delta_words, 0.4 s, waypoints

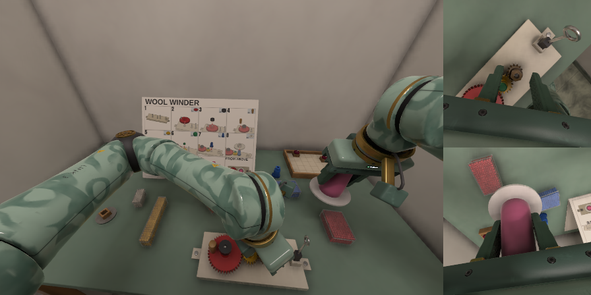R 259 273 255, 5 94 33, -99 1 14, 44. L 97 375 156, 30 94 13, 45 -2 -89, 42. Base. Head 20 35. Camera 451, 0 58 81, 100 0 0

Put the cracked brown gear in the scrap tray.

R right 0 close 10 L left 1 down 28 tipaway 0 B500500500 E499500
